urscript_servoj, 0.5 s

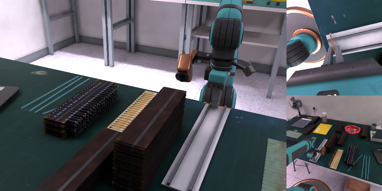R joints -5 -29 143 0 66 98, 330 22 24, 0 0 -100, 100 -5 0, 10. Camera 1165 100 470, -82 -33 -47, -37 93 1
servoj([-0.0797, -0.5066, 2.5019, 0.0001, 1.1470, 1.7043])
rq_move(232)

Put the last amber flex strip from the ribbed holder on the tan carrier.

servoj([-0.0776, -0.5097, 2.4900, 0.0000, 1.1626, 1.7022])
rq_move(255)
